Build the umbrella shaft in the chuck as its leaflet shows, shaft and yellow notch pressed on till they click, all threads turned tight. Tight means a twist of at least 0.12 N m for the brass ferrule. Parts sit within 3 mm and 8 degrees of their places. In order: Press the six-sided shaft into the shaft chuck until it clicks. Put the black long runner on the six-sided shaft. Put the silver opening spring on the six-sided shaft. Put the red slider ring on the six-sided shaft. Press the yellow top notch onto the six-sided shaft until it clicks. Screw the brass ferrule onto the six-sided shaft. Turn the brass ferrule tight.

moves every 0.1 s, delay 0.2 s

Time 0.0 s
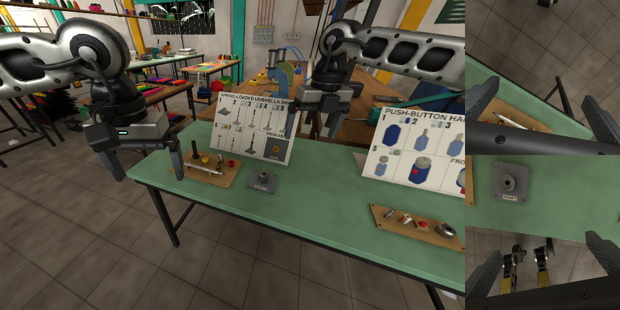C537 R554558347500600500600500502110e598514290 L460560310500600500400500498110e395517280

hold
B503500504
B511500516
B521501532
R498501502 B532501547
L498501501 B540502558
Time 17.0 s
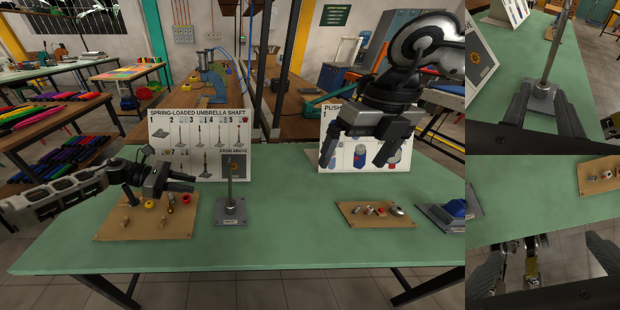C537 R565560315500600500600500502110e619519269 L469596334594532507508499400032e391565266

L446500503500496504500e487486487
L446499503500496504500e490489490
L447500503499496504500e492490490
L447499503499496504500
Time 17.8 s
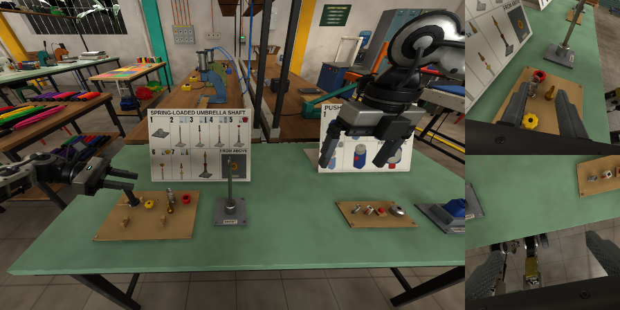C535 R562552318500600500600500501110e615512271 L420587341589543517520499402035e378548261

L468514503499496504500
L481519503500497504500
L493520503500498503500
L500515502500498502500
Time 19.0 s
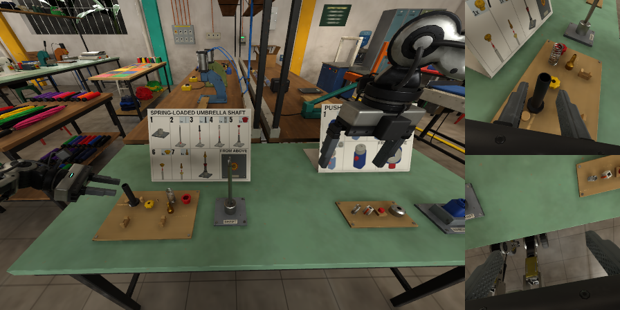C535 R562552318500600500600500501110e615512271 L404597344583550524528500404038e379550264

L515509505
L511507503
L506504501
L502501501
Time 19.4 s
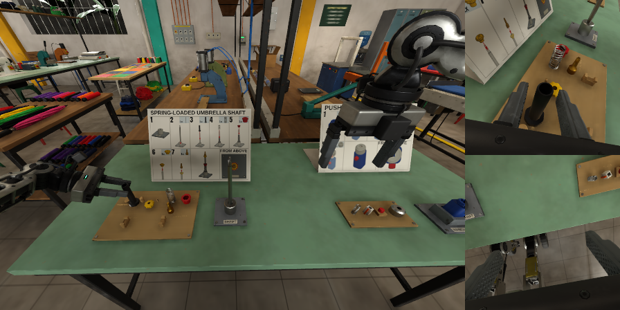C535 R562552318500600500600500501110e615512271 L411601345583550523527500404038e381552265

hold
hold
L500500500500500500461
hold
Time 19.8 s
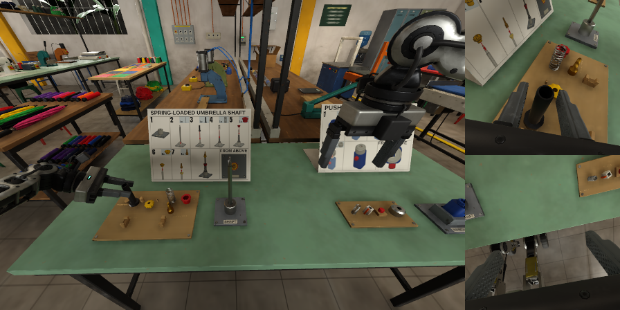C535 R562552318500600500600500501110e615512271 L412602346583550524527500404038e381553266

hold
hold
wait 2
L500495500
L502488499
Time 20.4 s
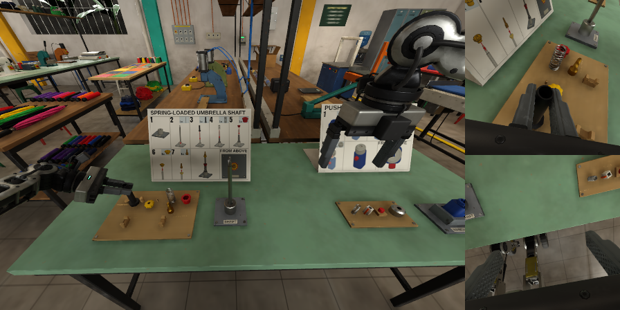C535 R562552318500600500600500501110e615512271 L412602346583550524527500404019e381553266

L508478499500501500500
L516471498500502500500
L527468498500503500500
L537468497500503500500e494486496
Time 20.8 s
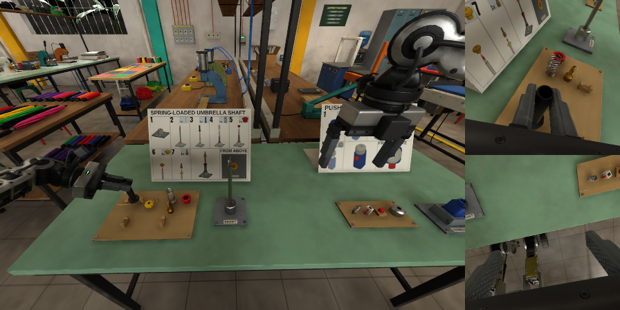C535 R562552318500600500600500501110e615512271 L415595345583550523527500404019e380551264

L541470496500504500500
L543470495500504499500
L544470496500504499500
L544468496500504500500
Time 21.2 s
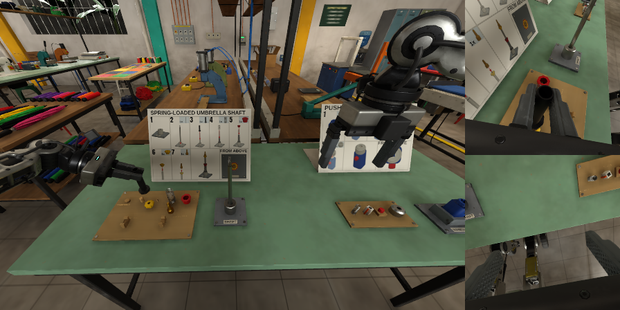C535 R562552318500600500600500501110e615512271 L431582344584551518521500402019e377545262

L544469496500504500500
L543470496500504500500
L542470496500504500500
L543470496500504499500
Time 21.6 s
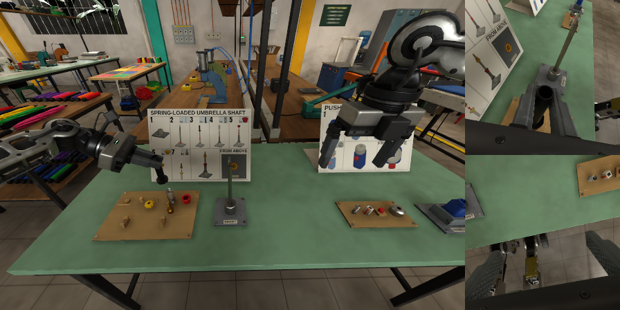C535 R562552318500600500600500501110e615512271 L450568342585550513516499401019e378543266

L544470495500504499500e512489521
L544469495501504500500
L543469496501504500500
L543470496500504500500
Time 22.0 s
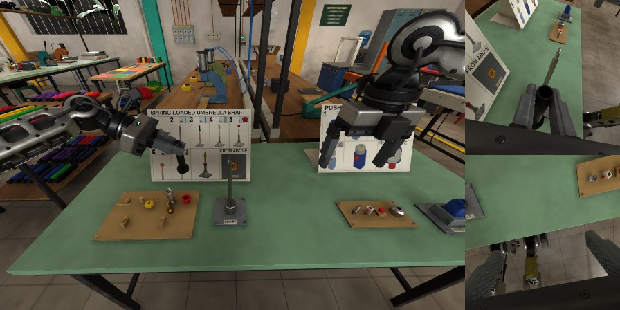C535 R562552318500600500600500501110e615512271 L469555340586550508510500400019e383539274

L542472496500504500500
L541475496500503499500
L537484497500502499500
L532493497500502500500
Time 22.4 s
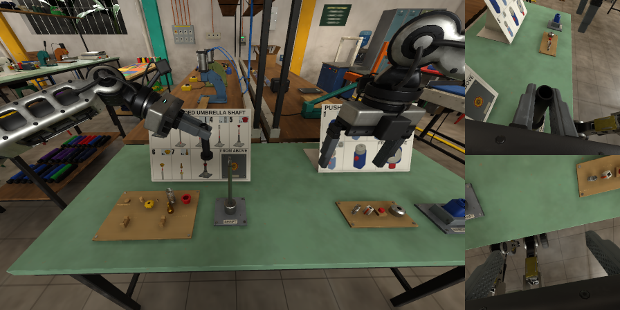C535 R562552318500600500600500501110e615512271 L485544338586551503504500400019e391534284

L522500498
L513503499
L505502500
hold
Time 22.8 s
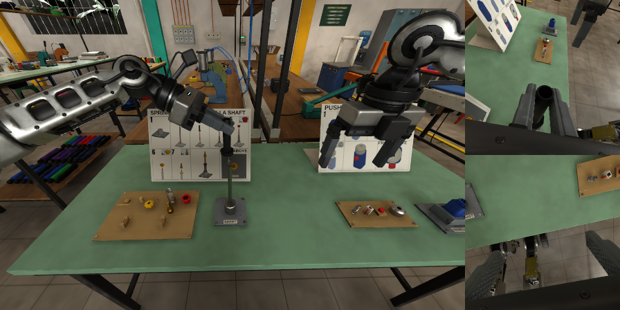C535 R562552318500600500600500501110e615512271 L499540337586550501501500400019e399532291

L500500500
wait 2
L500502500
L500505500
L500512500
L500518500500500499500
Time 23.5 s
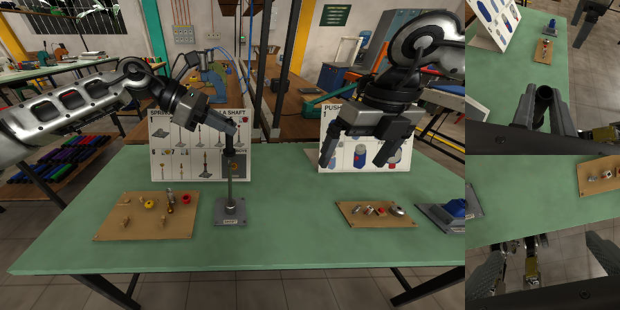C535 R562552318500600500600500501110e615512271 L500540337586550501501500400019e400532292

L500520500
L500520500
L500522500
L500527500e498509497
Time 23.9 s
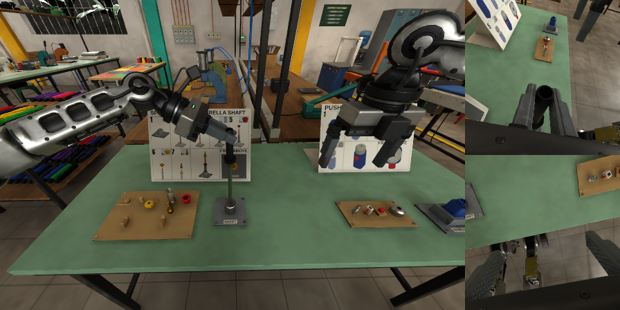C535 R562552318500600500600500501110e615512271 L500547337587549501501500400019e399536291

L500536500
L500543500
L500546500
L500545500
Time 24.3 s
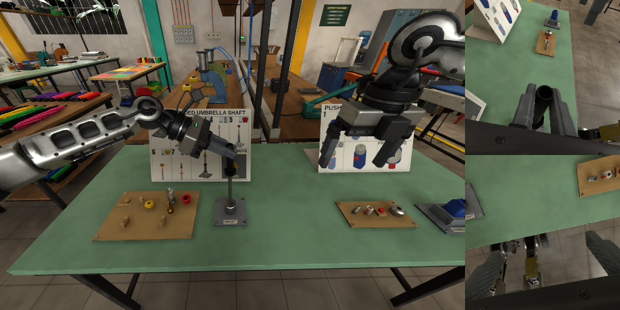C537 R565560315500600500600500502110e619519269 L503567333587549502502500400019e402549285

L500545500
L500543500
L500535500
L500525500
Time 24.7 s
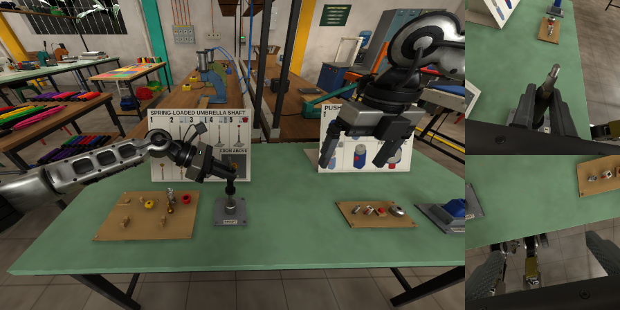C537 R565560315500600500600500502110e619519269 L503587333587549502502500400019e403559283

L500515500
L500507500500500500517
L500502500
hold
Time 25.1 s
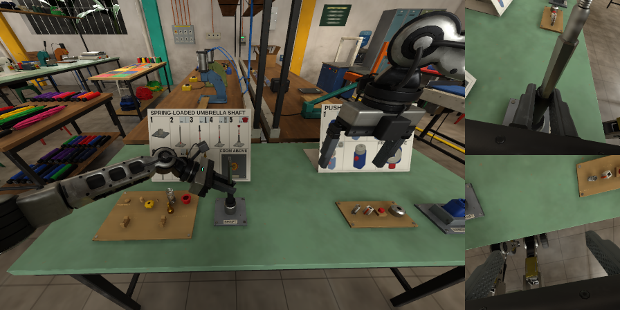C537 R565560315500600500600500502110e619519269 L503598333587549502502500400019e405565281

hold
hold
hold
L493498500
L484496500
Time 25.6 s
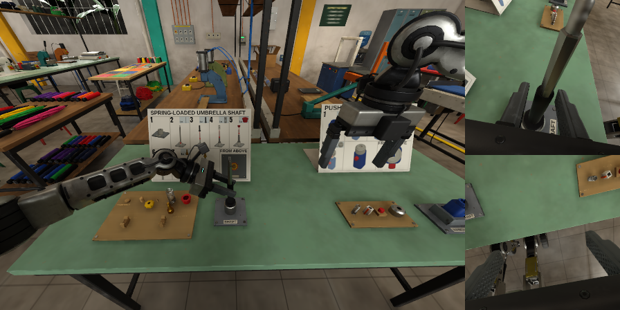C537 R565560315500600500600500502110e619519269 L503599333587549502502500400036e405565281

L471494500
L460492501500500501503
L453490504500501501500
L452490507500503501505e483489488
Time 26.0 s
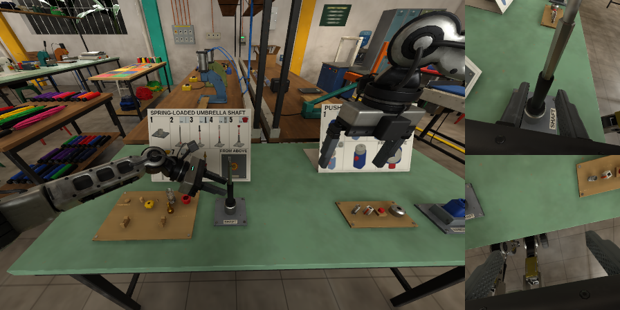C537 R565560315500600500600500502110e619519269 L494597333587550502503500400036e401564278

L452492510500503501500e488489493
L452494511500503501500
L453501511500504501500
L456511510500504501500
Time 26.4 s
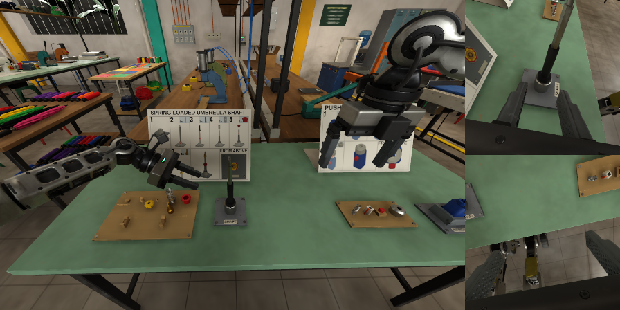C535 R562552318500600500600500501110e615512271 L470585340586551499498500400041e390552278

L459522509500503502500
L460530509500503502503
L462532509500504502500
L465530508
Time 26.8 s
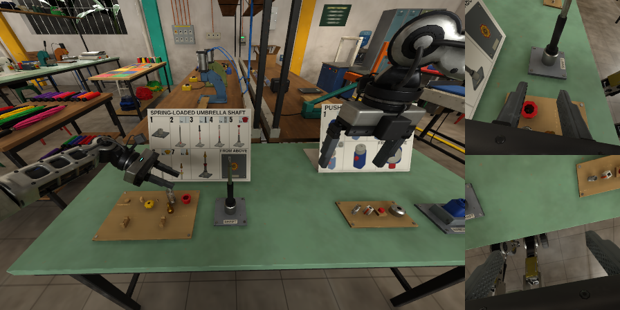C535 R562552318500600500600500501110e615512271 L451591345585553494493500400041e390552278

L474522505500502501500
L484514503500502501500
L493507502
hold
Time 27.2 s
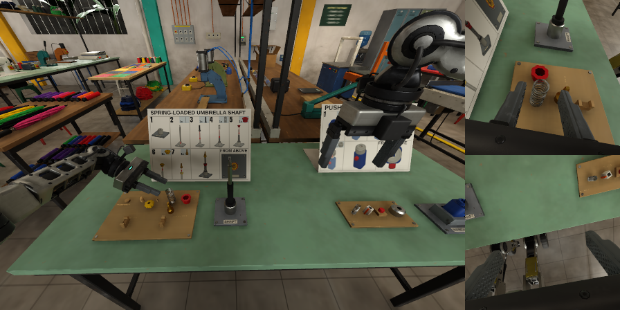C535 R562552318500600500600500501110e615512271 L438602347584554491489500401044e396555282

hold
hold
L502502500
L506504500
L512508499
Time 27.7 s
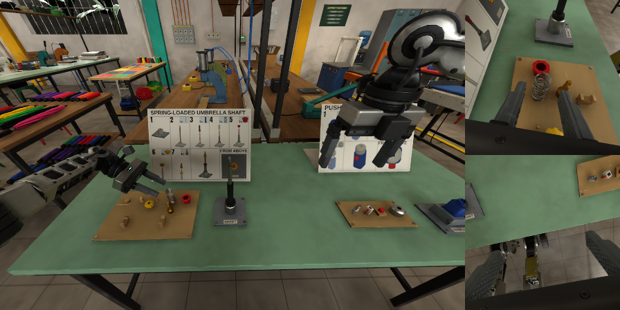C535 R562552318500600500600500501110e615512271 L437604348584554490488500401044e398555284

L516510499499500501500
L516511498
L515509498
L510507499
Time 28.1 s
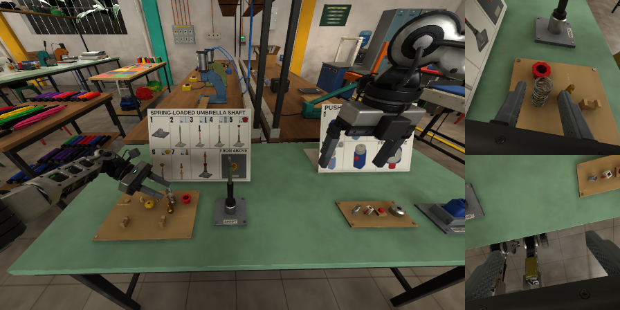C535 R562552318500600500600500501110e615512271 L441607348583555490488500401044e399557284

L506504500
hold
hold
L500500500500500500460
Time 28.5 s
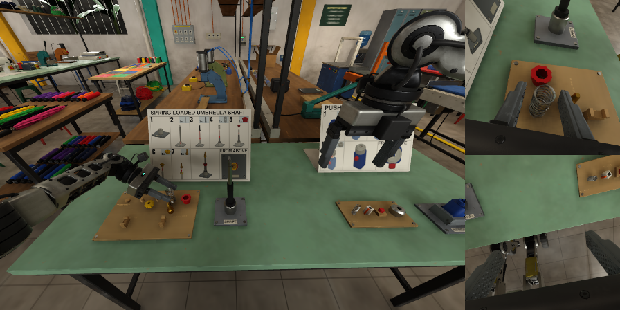C535 R562552318500600500600500501110e615512271 L446610347583555490488499401044e399558284

L500500500500500500460
L500500500500500500468
hold
hold
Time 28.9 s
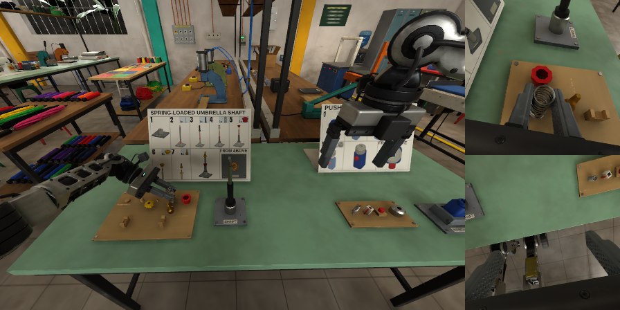C535 R562552318500600500600500501110e615512271 L446610347583555490488499401024e400558284

hold
L500494500
L501487499
L505477499501499500500
L512469498
L521463497500499500500e487485495
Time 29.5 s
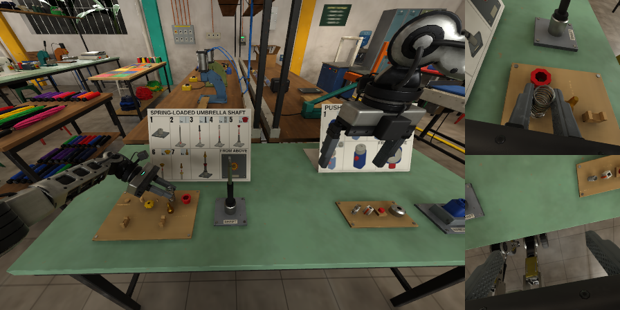C535 R562552318500600500600500501110e615512271 L446607347583555490488499401024e398557283

L528461495499498500500e488484495
L531460494500497499500e490487496
L532460494500497499500e493487498
L533460494500498500500
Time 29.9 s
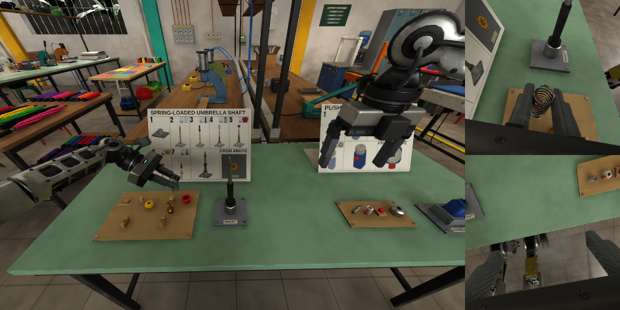C535 R562552318500600500600500501110e615512271 L455592346583555492491500400024e392552281

L534461493500498500500
L533461494500497499500
L533460494500497499500
L533460494500498500500
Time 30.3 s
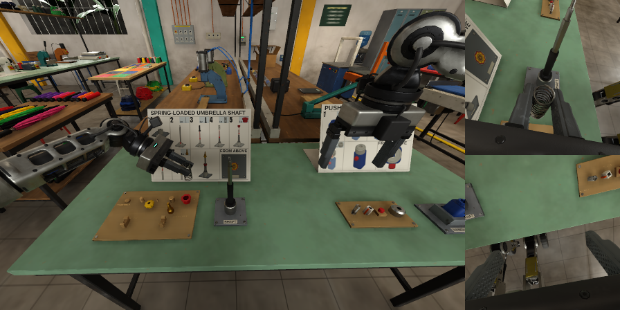C537 R565560315500600500600500502110e619519269 L470585339583555496495500400024e394554276

L533461494500498500500
L533462494500497500500
L533466494
L530478494500499499500
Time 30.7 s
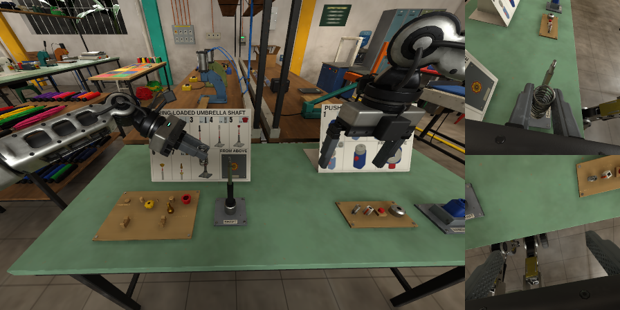C537 R565560315500600500600500502110e619519269 L484568337583555499499500400024e397547280

L527490495500499499500
L519498497e507493506
L512502498e505497504
L505503499
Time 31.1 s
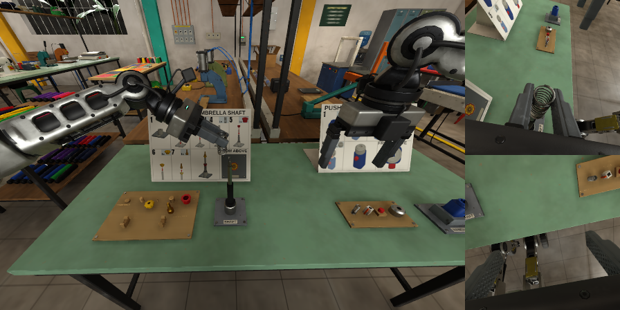C537 R565560315500600500600500502110e619519269 L499556334584555502502500400024e402543286

hold
hold
L500503500
L500509500
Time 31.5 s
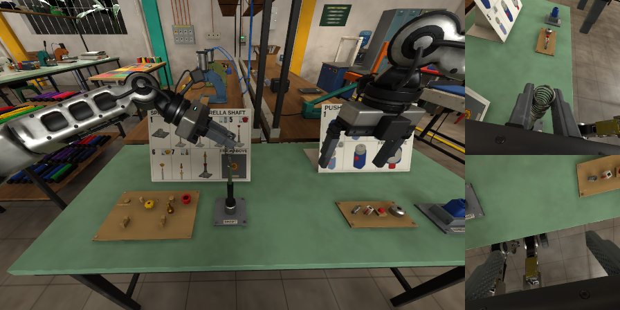C535 R562552318500600500600500501110e615512271 L500548337584555501501500400024e400534291

L500519499
L500527499
L500534500
L500538501
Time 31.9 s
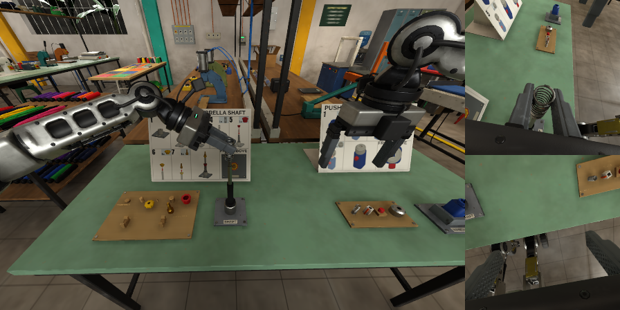C535 R562552318500600500600500501110e615512271 L500554337584555501501500400024e400536291

L500538500
L500534500
L500529500
L500525500
